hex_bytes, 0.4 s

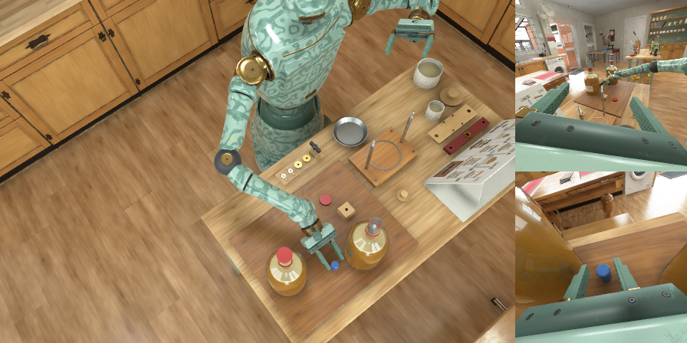R 121 1479 369, 49 53 -69, -82 1 -58, 46. L 380 1181 982, -42 7 -91, -86 30 42, 110. Base. Camera 1545, -8 90 43, 100 9 0

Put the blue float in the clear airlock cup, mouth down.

7DD80186080080080095D800800800800800800000800800800
